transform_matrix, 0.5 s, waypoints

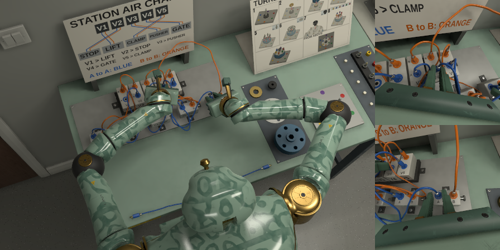R 564 -205 64, 68 12 -72, 17 -99 0, 22. L 652 -50 87, 64 -28 -71, -44 -90 -4, 10. Base. Camera -51 175 1461, 36 -17 -92, -36 -93 3
right matrix: 0.711 0.171 0.682 0.564 0.123 -0.985 0.118 -0.205 0.692 0.000 -0.722 0.064; gripper: 0.022
left matrix: 0.632 -0.440 0.639 0.652 -0.337 -0.897 -0.285 -0.050 0.698 -0.035 -0.715 0.087; gripper: 0.010
base: 0.000 0.000 0.000

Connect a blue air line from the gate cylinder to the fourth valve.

left matrix: 0.631 -0.439 0.639 0.659 -0.336 -0.898 -0.285 -0.045 0.699 -0.035 -0.714 0.086; gripper: 0.000
